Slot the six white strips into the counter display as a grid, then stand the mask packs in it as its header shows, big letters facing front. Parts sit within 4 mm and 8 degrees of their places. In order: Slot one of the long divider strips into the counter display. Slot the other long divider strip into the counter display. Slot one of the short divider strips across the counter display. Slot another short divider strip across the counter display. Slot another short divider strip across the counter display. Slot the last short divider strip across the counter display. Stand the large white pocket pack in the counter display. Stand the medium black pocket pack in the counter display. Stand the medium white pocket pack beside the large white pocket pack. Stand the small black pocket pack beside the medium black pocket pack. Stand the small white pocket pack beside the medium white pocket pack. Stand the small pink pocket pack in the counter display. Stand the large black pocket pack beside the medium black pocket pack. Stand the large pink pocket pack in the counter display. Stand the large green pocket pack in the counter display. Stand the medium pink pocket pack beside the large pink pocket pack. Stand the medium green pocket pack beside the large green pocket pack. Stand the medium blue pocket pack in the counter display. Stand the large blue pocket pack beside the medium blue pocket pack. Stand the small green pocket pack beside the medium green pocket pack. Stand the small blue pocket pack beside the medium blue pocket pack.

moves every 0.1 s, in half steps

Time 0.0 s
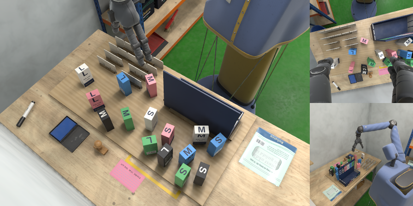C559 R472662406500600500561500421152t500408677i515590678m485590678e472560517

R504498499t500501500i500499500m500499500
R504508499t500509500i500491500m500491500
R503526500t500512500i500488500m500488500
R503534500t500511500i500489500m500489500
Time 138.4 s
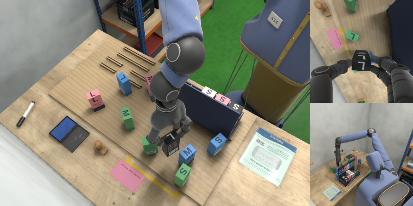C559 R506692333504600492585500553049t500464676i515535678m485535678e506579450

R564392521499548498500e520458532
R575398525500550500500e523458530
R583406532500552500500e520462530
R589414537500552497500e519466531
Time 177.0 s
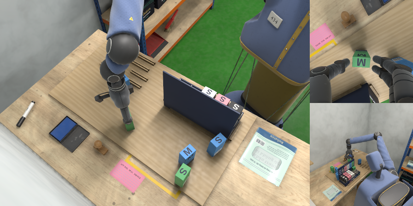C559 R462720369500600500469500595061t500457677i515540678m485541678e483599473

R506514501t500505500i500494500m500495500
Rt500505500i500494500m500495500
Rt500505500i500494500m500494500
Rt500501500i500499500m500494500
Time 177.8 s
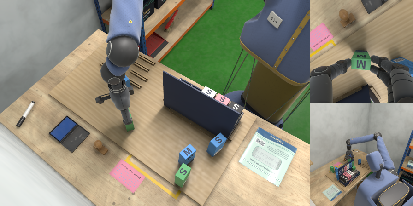C559 R462721370500600500470500595050t500462677i515534678m485535678e482600473

R506452521500516500500
R511428544500532500500
R518412562500546500500i500493499
R524406570500556500500
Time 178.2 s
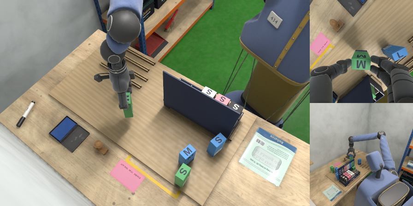C559 R464705380500600499498501600049t500463676i515534678m485535678e483595485

R528408569502562499500e514464567
R533414563503564498500e531446557
R537418555502566499500e542434551
R542422551502566499500e541440549
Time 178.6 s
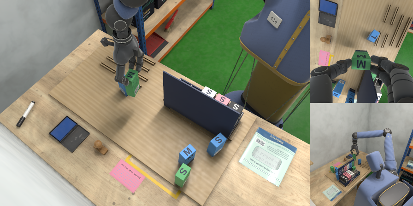C559 R471687394499600499546501589049t500463676i515534678m485535678e489583501

R547424547502566499500e541444547
R553428542500564497500e542450541
R557430537500564497500e536460540
R564436531502566499500e541458534
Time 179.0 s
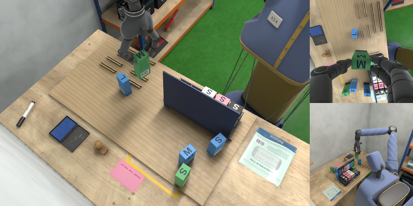C559 R482671403500600499583501556049t500463676i515534678m485535678e499572512

R571442523502566499500e538462529
R584452514500564497500e523480523
R590468506500564497500e508492514
R590494496500562497500e497502500
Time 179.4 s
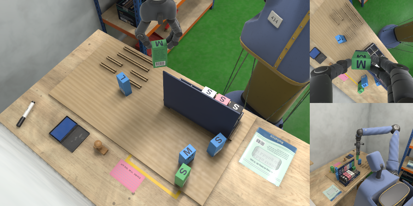C559 R500663406499600499600501509049t500463676i515534678m485535678e505566518

R590518486500562497500e486512485
R580554479500562497500e472528474
R566584477500562497500e459540463
R545606483500560497500e451552462
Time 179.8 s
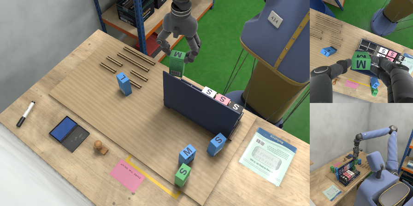C559 R515677402499600499593501462049t500463676i515534678m485535678e501570512

R525614490499554498500e447560468
R512606496499538498500e452558474
R506588498499520498500e460550481
R504562499499508498500e470538488
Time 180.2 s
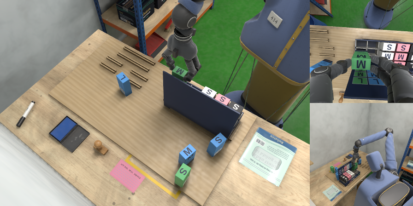C559 R517699402499600500580500440049t500463676i515534678m485535678e491580505

R504536499
R506516501
hold
hold
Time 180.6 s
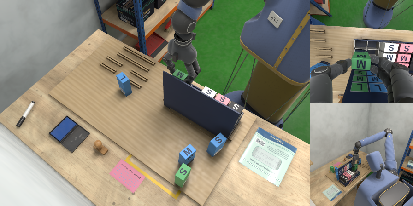C559 R517703402500600499580500440049t500463676i515534678m485535678e489583503

R502498499
hold
hold
R502506503
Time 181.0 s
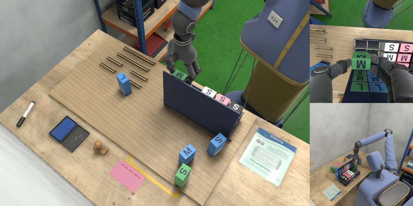C559 R517703402500600499580500440049t500463676i515534678m485535678e489583503

R502514503500502500500
R501518502
R502520499
R503528500
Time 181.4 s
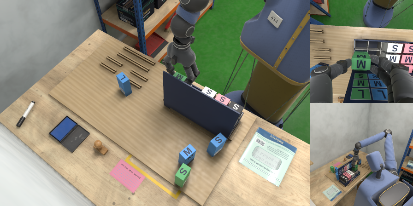C559 R517708402500600499580499440049t500463676i515534678m485535678e487586503

R504536499
R504544499e487522487
R502546499
R503538500
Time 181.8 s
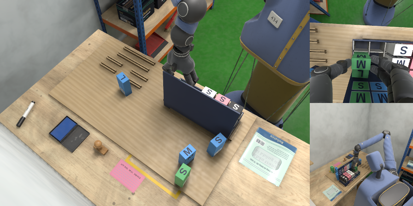C559 R517718402500600499580499440049t500463676i515534678m485535678e484591499

R504526502
R503510500
hold
R504498499
hold
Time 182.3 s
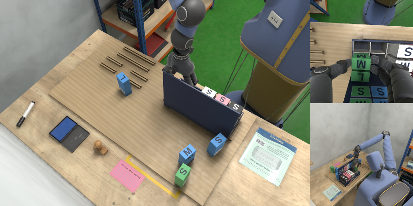C559 R517721402500600499580499440049t500463676i515534678m485535678e483593498

Rt500506499i500495499m500496499
Rt500502500i500498500m500499500
R503496500t500499500i500501500m500501500
Rt500498500i500502500m500502500
Rt500497500i500503500m500503500
Rt500496500i500504500m500504500
hold
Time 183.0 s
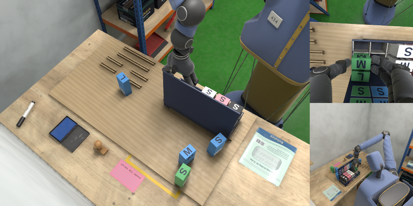C559 R517720402500600499580499440056t500459677i515537679m485538678e483593498

Rt500499500i500504500m500503500
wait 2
Rt500499500
hold
R503492500
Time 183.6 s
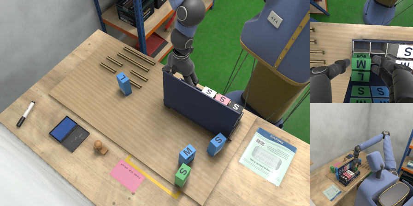C559 R517720402500600499580499440061t500457677i515541678m485541678e483593499

R504472499
R503444498t500504500i500495500m500496500
R502410493t500505500i500494500m500495500e530454522
R505382486t500505500m500495500e540440522
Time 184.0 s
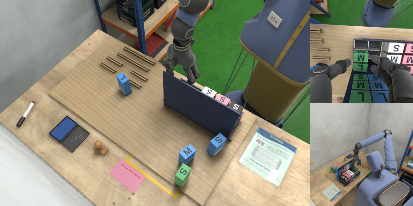C559 R517706401500600499580499440054t500461677i515537679m485537678e487587502

R508370474t500502500i500498500m500499500e543440510
R508374461501500502500t500505499i500496499m500496499e544442491
R507388437502500503500t500502500i500499500m500499500e547444459
R509410414505504504500t500501500e547450423
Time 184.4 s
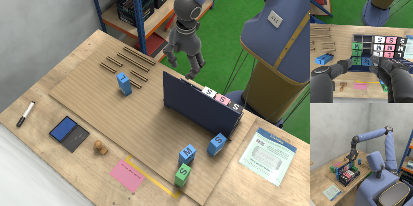C559 R518680391499600499579501439048t500464676i515534678m485535678e497573500

R512446395506506505500i500501500e546462389
R512482382507508509500e544476365
R511516380510510513500e543494350
R512538385510510513500e544508345
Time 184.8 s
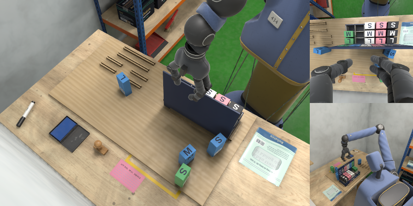C559 R520678365493599507575510435049t500464676i515535678m485535678e508567471

R511554390510510513500e545522346
R509568394511512514500e547536345
R509580397511512514500e550550345
R508588400511510514500
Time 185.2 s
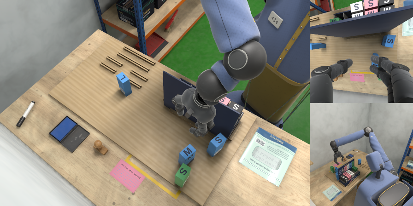C559 R521693343485597517568523430049t500464676i515535678m485535678e520573437

R507590411509508511500e560556368
R505584428505506509500e560544395
R503566452501504507500e536542426
R504546476501502504500
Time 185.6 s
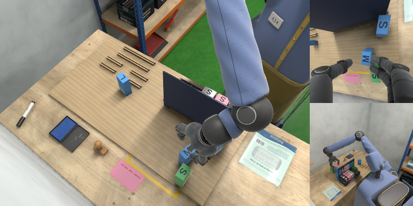C559 R522710329481595523563530428049t500464676i515535678m485535678e532583414

R501528492
hold
hold
R503498500
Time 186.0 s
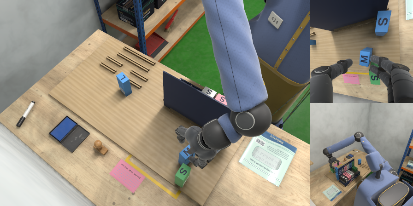C559 R522712328481595523563530428049t500464676i515535678m485535678e532586411

hold
R503514500
R503538500
R504552502498502501500t500505500i500495500m500495500
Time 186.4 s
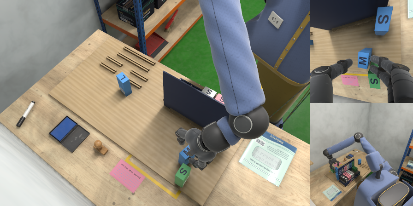C559 R522718328481595523563530428049t500464676i515535678m485535678e530588410

R504548502
R503530500i500495500m500495500
R503512500t500504500i500495500m500495500
Rt500504500i500495500m500495500e502502496
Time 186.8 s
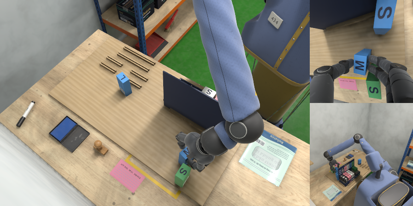C559 R522724328480596522562530427037t500470676i515529678m485529678e528593409

Rt500504500i500495500m500495500
Rt500499500i500499500m500495500
Rt500502499i500498499m500498499
Rt500505499i500496499m500497499
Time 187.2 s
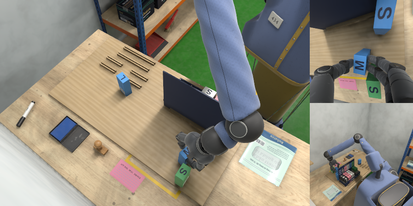C559 R522724328480596522562529427034t500470676i515527678m485526678e528592409

Rt500509497i500494498m500496498
Rt500508498
R502496503t500508498m500494498
hold
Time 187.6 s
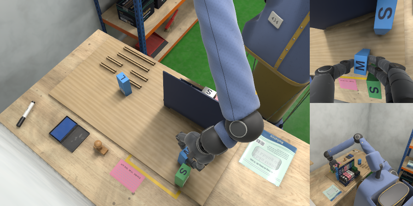C559 R522724328480596522562529427032t500472676i515526678m485527678e528592409

R503498500
Ri500494498
hold
R503494500
R503474500500496500500
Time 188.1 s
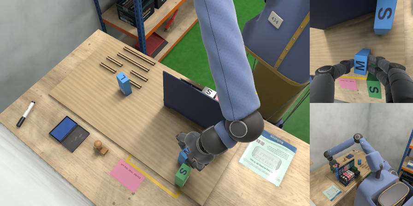C559 R522723328480596522563530428032t500472676i515526678m485527678e528592409

R502448503500490500500
R505416509500482500500
R507392515499474498500e527430542
R507380525499468498500e531418557
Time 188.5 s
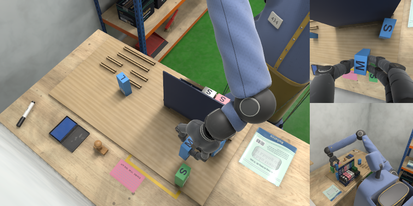C559 R522704331478596518574529439032t500472676i515526678m485527678e532580417

R506378534500464500500e527418565
R507382542502462499500e522422577
R508386549500458497500e517424588
R508390559500454497500e513426601
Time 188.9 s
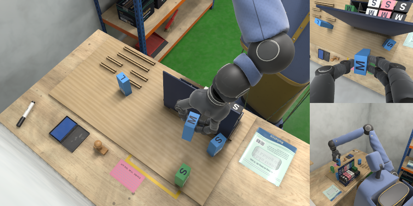C559 R523678340474596509589528465032t500472676i515526678m485527678e537561436

R510394568500452500500e512430610
R513404579500452500500e507438621
R513412589502452499500e502448630
R515426597502450496500e494460639
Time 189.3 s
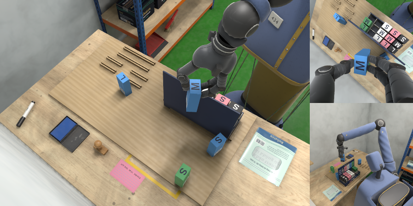C559 R525658359473596499596527501032t500473676i515526678m485527678e539546464

R516444606502450496500e489472645
R516476612502450499500e476488645
R517512613502450499500e463506635
R515554595503452498500e448524606
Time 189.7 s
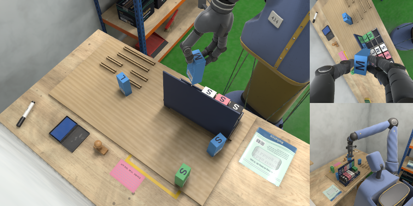C559 R528656383476596489589527538032t500473676i515526678m485527678e534542497

R512586571503454498500e437538572
R508608547503458498500e430546537
R506616528503460498500e430548511
R505620514502462499500e431552490
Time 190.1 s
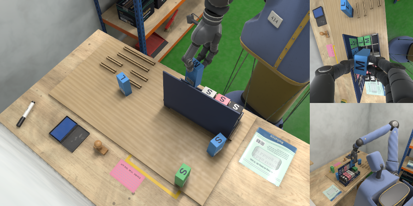C559 R529681393482597483572525565032t500473676i515526678m485527678e521551506

R505616506500468497500e427556478
R504600505500474497500e416572476
R502580503500480500500e421574480
R503556500500488500500
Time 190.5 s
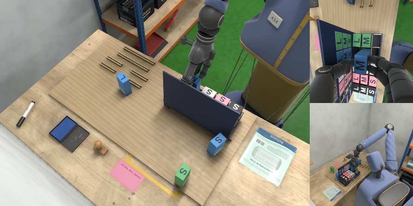C559 R529702394486597481559524577032t500473676i515526678m485527678e505565499

R504534499500494500500
R506514501
hold
hold
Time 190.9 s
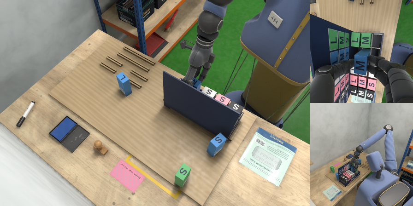C559 R530705394487597480557524578032t500473676i515526678m485527678e502568497

hold
hold
hold
R502506499
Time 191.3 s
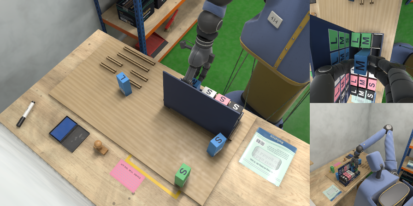C559 R529705394487597480558524578032t500473676i515526678m485527678e502568498

R499514498
R499518498
R502520499
R504526499e487514487
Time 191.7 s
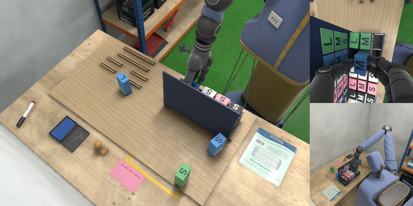C559 R529710393487597480558524578032t500473676i515526678m485527678e500570495

R504536499e484518482
R504544499e477528477
R503548498e476532476
R502540499e480526480
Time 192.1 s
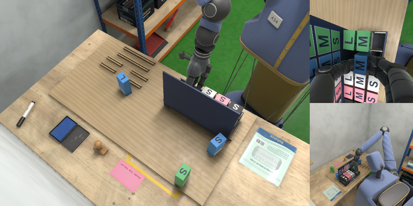C559 R529720393487597480558524578032t500473676i515526678m485527678e497575489

R503526500e486518488
R504512499
R504502499
hold
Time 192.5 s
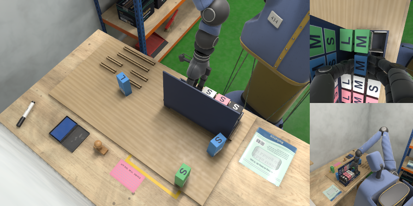C559 R529723393487597480558524578032t500473676i515526678m485527678e495577487

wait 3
R503498500500500500500t500503499i500497499m500497499
Rt500499500i500499500m500499500
R502496499t500498500i500501500m500502500
Rt500497500i500503500m500503500
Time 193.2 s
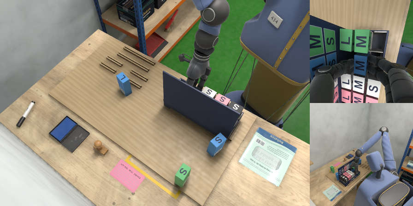C559 R529723393487597480558524578034t500471676i515527678m485527678e495577487

Rt500497500i500504500m500504500
Rt500497500
Rt500497500
hold
